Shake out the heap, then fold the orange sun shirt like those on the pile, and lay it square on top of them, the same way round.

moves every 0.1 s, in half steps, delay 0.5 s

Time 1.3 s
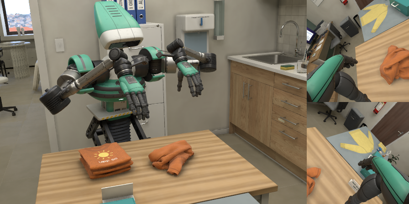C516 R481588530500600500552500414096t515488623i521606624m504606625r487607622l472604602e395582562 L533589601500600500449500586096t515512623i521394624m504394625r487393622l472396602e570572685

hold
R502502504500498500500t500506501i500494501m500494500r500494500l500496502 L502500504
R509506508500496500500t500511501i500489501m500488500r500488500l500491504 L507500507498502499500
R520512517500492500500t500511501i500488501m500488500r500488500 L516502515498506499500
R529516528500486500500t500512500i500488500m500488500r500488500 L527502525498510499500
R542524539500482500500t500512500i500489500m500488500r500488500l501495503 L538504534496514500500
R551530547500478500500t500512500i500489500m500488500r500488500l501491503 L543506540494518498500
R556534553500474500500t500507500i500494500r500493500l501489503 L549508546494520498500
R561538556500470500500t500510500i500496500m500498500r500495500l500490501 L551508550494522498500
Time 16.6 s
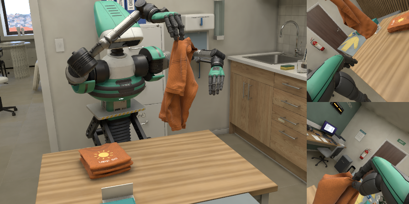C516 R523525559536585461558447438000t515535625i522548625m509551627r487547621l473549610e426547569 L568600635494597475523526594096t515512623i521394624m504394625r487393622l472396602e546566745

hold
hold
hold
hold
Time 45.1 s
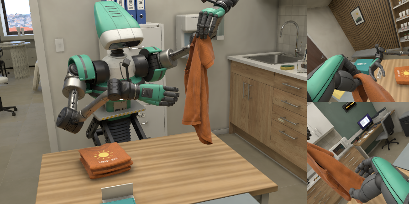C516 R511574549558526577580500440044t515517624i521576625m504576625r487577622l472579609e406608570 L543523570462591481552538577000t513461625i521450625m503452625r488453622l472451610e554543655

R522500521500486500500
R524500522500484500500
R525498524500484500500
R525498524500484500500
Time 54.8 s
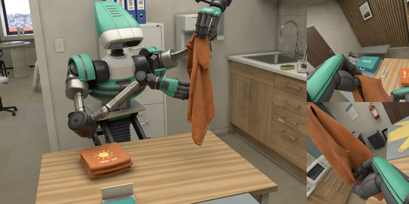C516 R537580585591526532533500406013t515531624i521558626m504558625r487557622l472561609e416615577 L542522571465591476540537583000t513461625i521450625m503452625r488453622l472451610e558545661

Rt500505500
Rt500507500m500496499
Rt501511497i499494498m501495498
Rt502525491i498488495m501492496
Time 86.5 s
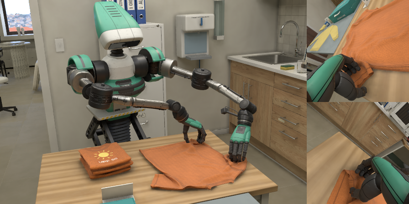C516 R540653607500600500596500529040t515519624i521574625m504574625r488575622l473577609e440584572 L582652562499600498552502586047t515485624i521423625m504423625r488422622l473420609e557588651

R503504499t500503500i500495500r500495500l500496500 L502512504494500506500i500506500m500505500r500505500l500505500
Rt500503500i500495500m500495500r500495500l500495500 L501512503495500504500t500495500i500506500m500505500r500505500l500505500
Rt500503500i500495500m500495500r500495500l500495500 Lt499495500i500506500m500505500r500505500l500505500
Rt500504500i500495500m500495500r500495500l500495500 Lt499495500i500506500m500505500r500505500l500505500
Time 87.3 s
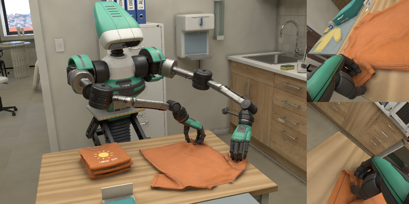C516 R540653607500600500596500529022t515527624i521563625m504564625r488564622l472567609e440584572 L582651562496600493551508585032t515480625i521433626m504432625r488433622l472431609e558589654

Rt500504500i500494500m500495500r500495500l500494500 Lt499490499i500507500m500505500r500505500l500505500
Rt500504500i500494500m500495500r500495500l500494500 Lt499489499i500507500m500505500r500505500l500505500
Rt500504500i500494499m500495500r500495500l500494500 Li500507499m500505500r500506500l500505500
Rt500505500i500494498m500495500r500495500l500494500 Lt500491499i500507498m500506500r500506500l500505500
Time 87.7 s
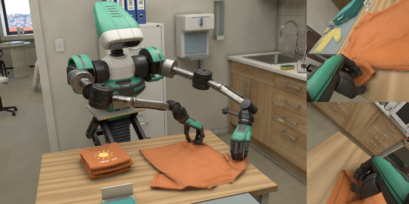C516 R540653607500600500596500529011t515531624i521557626m504558625r488558622l472560610e440584572 L582651562496600493551508585024t516479625i521441626m504438625r488439622l472437609e558589654

Rt500505500m500495500r500495500 Lt500491499m500506499r500506500l500505500
Rt500506500 Lt500492499m500506499r500506500l501505500
Rt500507500 Lt500492500m500505500l501505500
Rt501507498i499497499m500498499 Lt500493500m500504500
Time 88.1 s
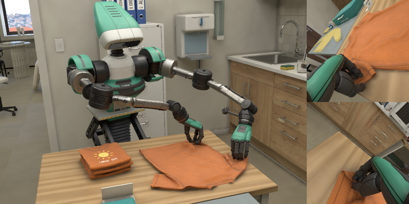C516 R540653607500600500596500529001t515536624i521551626m504552626r488552622l472553610e440584572 L582651562496600493551508585011t515473625i521448626m504444626r488446622l472443609e558589654

Rt502521492i498489496m500494497 Lt500493500
Rt504532485i498482493m501491495 Lt500491499
Rt505536481i498479490m501490494 Lt500491499i500498501
Rt506533483 Lt500490499
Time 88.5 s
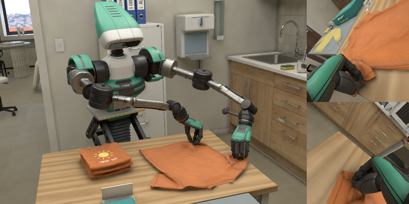C516 R540653607500600500596500529000t515537626i522551626m504548626r488547622l472549610e440584572 L582652562496600493551508585000t515466625i521453624m504451625r488453622l472450609e558589654

Rt505529484 Lt500490497i500502499m501503499
R500500500 Lt502478491i499510496m501507497
Lt504466484i498517493m501510495
Lt504463481i498518492m501512494
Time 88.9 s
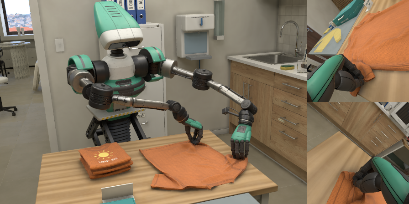C516 R540653607500600500596500529000t514545623i520549625m504546625r488547622l472548610e440584572 L582651562496600492551509585000t515463626i521452625m503452626r488453622l473451609e558589654

hold
Lm502509495
hold
hold
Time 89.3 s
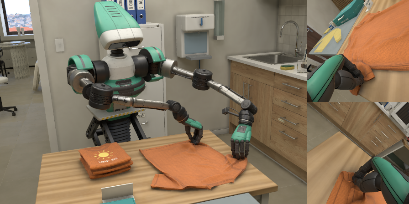C516 R540653607500600500596500529000t516545623i522551626m507547625r488547622l472548610e440584572 L582652562496600492551509585000t516459625i521451625m503452626r488454622l473451609e558589654

hold
hold
hold
R502498501 L503508502
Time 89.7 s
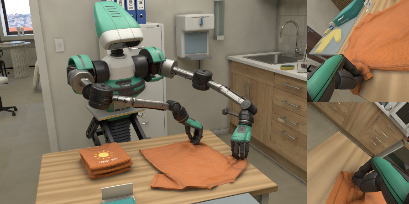C516 R540653607500600500596500529000t516545623i522551626m507547625r488547622l472548610e440584572 L581652562496600492552509585000t515457625i520450626m504455625r488454622l473451609e558589654

R503494502 L503504502503500499500
R506486506500502500500 L502496501504500498500
R506482509500504500500 L502490501504502498500
R506480509500504500500 L502484501504502498500
R505482510500504500500 L499482502504502498500
R507486514500506500500 L496480500502502497500
R510488518500506500500 L498482499502504494500
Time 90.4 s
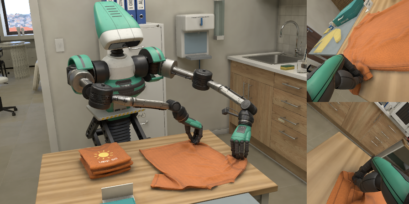C516 R540652607500600500596500529000t516545623i522551626m507547625r488547622l472548610e441583572 L582652562496600493552508585000t514456624i520450626m504455624r488454622l473451609e558589654

R510488521500506500500t501516493i498489495m497498497r500504500l501504500 L500482500500504493500
R511488524500506500500 L497482501500504493500
R511490524500506500500t501515493i498489495 L497480501498504492500
R511492524500504500500t502512494i499490496m499498498 L496482500498504492500
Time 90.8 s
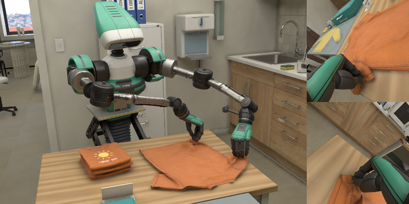C516 R542649609500600500596500527000t516545623i522551626m507547625r488547622l472548610e441581573 L582649562497600495553505585000t514456624i520450626m504455625r488454622l473451609e559587654

R508494517500504500500t502507496i499492497m500499499 L498488499500504493500
R506496513t500498500i500497499m500501501 L498494499
R502498508t500497500i499498499m500501501 L498496499499502497500
Rt500498500
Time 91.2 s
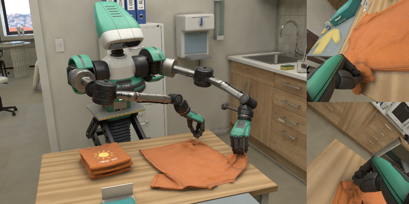C516 R544647613500600500598500522000t514547623i522552626m504549625r488550622l473552610e445580575 L582645562502600496555502583000t514456624i520450626m504455625r488454622l473451609e560584656

Ri500498500
hold
hold
hold
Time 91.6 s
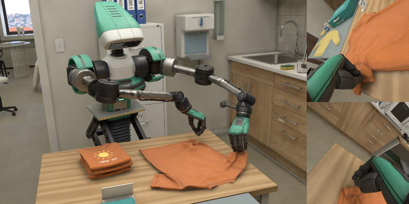C516 R546645617500600500598500520000t514545622i522552626m504549625r488551622l473552610e447579576 L581643562506600495557500582000t514456624i520450626m504455625r488454622l473451609e561583657

hold
hold
R497498501i499499499
hold
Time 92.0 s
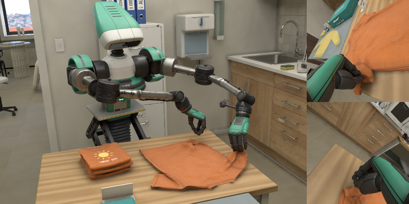C516 R546645617500600500598500520000t514544622i523552626m504549625r488551622l473552610e447579576 L581643562507600495558500582000t514456624i520450626m504455624r488454622l473451609e561583657

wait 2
R499500497t500498500i500501500m500502500r500503500l499503500
R497500493t500488502i501510502m499508501r500508500l497511501
R493500486t500477502i502520502m499519503r500520501l499516501
R490500482500498500500t500477501i500519500m501520500r500523500l501520500
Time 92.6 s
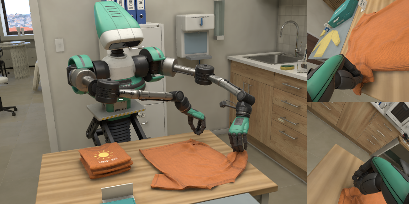C516 R545645617500600500598500520000t514543622i522552626m503550625r488551622l473552610e447579576 L581643562507600495557500582000t514456624i520450626m504455625r488454622l473451609e561583657

R489498476i499516499m501514499r500516499
R487498475500496500500i498508499m501509499l501509499
R489500474i499503499l500504499
R489500476m500503500r500501500
R491500480500498500500t501501501i499499499
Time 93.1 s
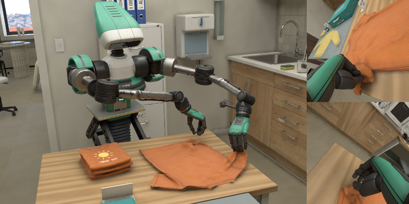C516 R545645616500600500598500520011t514533624i523561627m503558626r488559622l471562611e446579575 L581643562507600495557500582000t514456624i520450626m504455624r488454622l473451609e561583657

R494500484t501501501
R496504488
R498510492
R499520494
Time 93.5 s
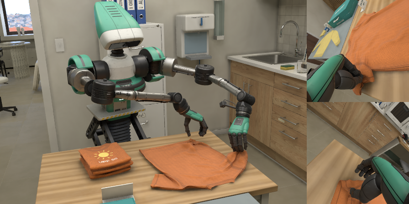C516 R542645610500600500598500522042t514518624i522576626m504574626r488575621l472577609e442579572 L581643562507600495557500582000t514456624i520450626m504455625r488454622l473451609e561583657

R499526494
R499528497
R499526497
R499522497
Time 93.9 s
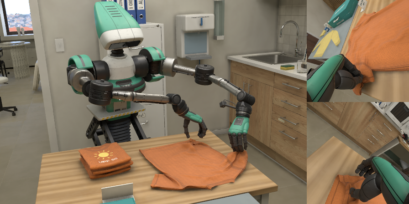C516 R541646607500600500597500523041t515518624i521575625m504575626r488576621l472578609e440580572 L581643562507600495557500582000t514456624i520450626m504455625r488454622l473451609e561583657

R499516497
R502508501
R504502505
R508502510
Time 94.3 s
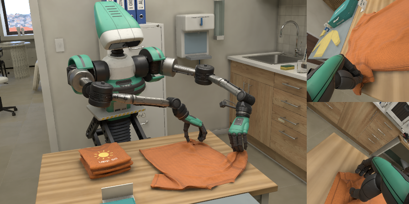C516 R541651606500600500597500523041t515519624i521575625m504575626r488576621l472578609e440583572 L581643562507600495557500582000t514456624i520450626m504455625r488454622l473451609e561583657

R510502514
R512502518
R515502521
R516502523m501502500
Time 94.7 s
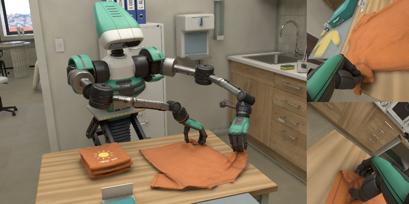C516 R541654606500600500597500523041t515518625i521575625m504575625r488576621l472578609e441584573 L581643562507600495557500582000t514456624i520450626m504455624r488454622l473451609e561583657

R516502523
R516500523
R515500524e514512516
R515502521m500501500e510518514
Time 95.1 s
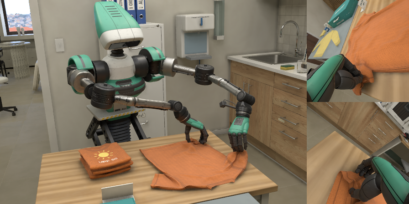C516 R543654608500600500597500523041t515518625i521575625m504574625r488576621l472578609e444584575 L581643562507600495557500582000t514456624i520450626m504455624r488454622l473451609e561583657

R512502518t501502499e508520513
R508502513e505518508
R506500506m499501501e501516506
hold
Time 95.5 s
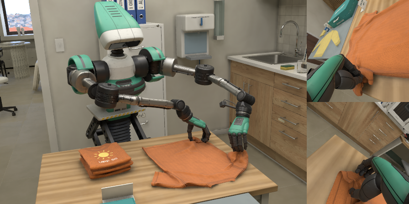C516 R547654613500600500597500523042t515518625i521575625m505575625r488576621l472578609e447585578 L581643562507600495557500582000t514456624i520450626m504455624r488454622l473451609e561583657

hold
Rt500500501
hold
hold
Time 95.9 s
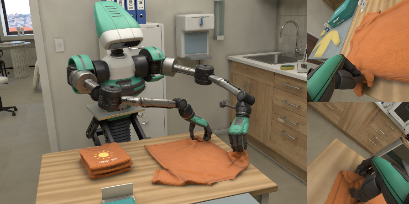C516 R549654616500600500597500523041t515519624i521575625m504575625r488576621l472578609e448588579 L581643562507600495557500582000t514456624i520450626m504455624r488454622l473451609e561583657

hold
R500502500t500499500
Rm501501500
hold
R500498500500502500500
R499494502500504500500e497508501
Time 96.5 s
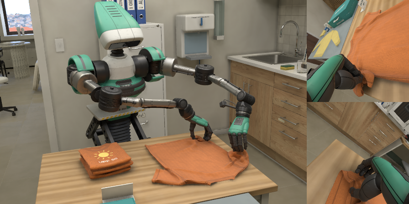C516 R549654616500600500597500523041t515519624i521575625m504575625r488576621l472578609e448589580 L581643562507600495557500582000t514456624i520450626m504455624r488454622l473451609e561583657

R499488502500508500500t500499500e493512500
R499482502500512500500e494510498
R497480501500514500500m500499500e497502498
R497478501500518500500
R498482499500520500500
R497486501500520500500e499504502
R497492501500522500500e497520505
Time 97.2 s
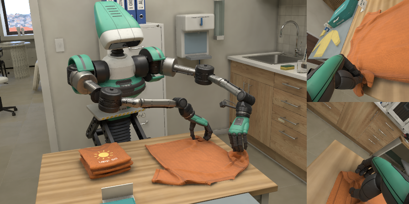C516 R549653616500600500598500520042t515519624i521575625m505576625r488576621l472578609e448590580 L581643562507600495557500582000t514456624i520450626m504455624r488454622l473451609e561583657

R496496502501526498500e498522506
R494502501499532497500
R494500501499536497500
R493500503499538497500
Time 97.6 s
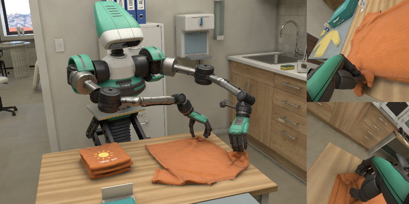C516 R549648616500600500600500506042t515518624i521575625m505575625r488576621l472578609e447590579 L581643562507600495557500582000t514456624i520450626m504455624r488454622l473451609e561583657

R493500503498540496500
R496500502498540496500
R496500502498538496500
R496500502498532499500
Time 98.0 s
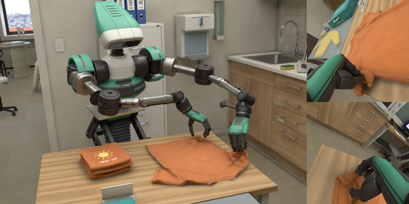C516 R548648616501600500599499486042t515518624i521575625m505575625r488576621l472578609e447593580 L581643562507600495557500582000t514456624i520450626m504455624r488454622l473451609e561583657

R496500502498526499500
R497502501500518500500
R497506501500514500500
R499512502500510500500e506514513
